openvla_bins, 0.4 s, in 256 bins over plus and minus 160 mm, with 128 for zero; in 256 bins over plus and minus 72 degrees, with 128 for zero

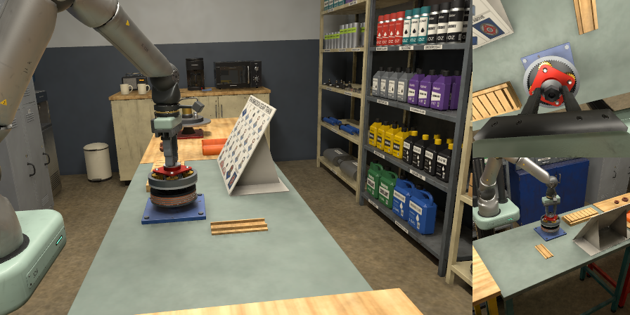R -179 4 1052, 4 96 27, -10 27 -96, 42. Base. Camera 1247, -3 -96 -26

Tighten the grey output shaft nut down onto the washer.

128 128 128 128 129 128 40 128 128 128
